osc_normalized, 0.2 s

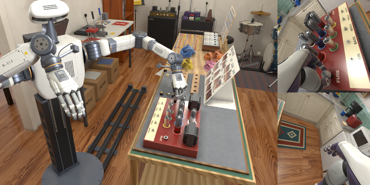R 523 -166 337, 0 0 -100, 100 0 0, 96, tips 15 -12 123, 21 106 124, 4 106 125, -13 107 122, -28 104 102. L 513 477 97, 0 3 -100, -82 58 1, 6, tips 15 -32 124, 15 -62 125, 6 -45 63, -10 -43 56, -22 -42 51. Base. Camera 1146 -461 788, -61 61 -51, 70 71 2

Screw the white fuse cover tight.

[0.000, 0.000, 0.000, 0.000, 0.000, 0.000, -1.00, 0.000, 0.000, 0.000, 0.000, 0.000, 0.000, 0.000, 0.000, 0.000, 0.000, 0.000, 0.000, 0.000, 0.000, 0.000, -0.002, -0.003, -0.006, 0.015, 0.019, -0.576, 1.00, 0.000, 0.000, 0.000, 0.000, 0.000, 0.000, 0.000, 0.000, 0.000, 0.000, 0.000, 0.000, 0.000, 0.000, 0.000, 0.000, 0.000, 0.000]
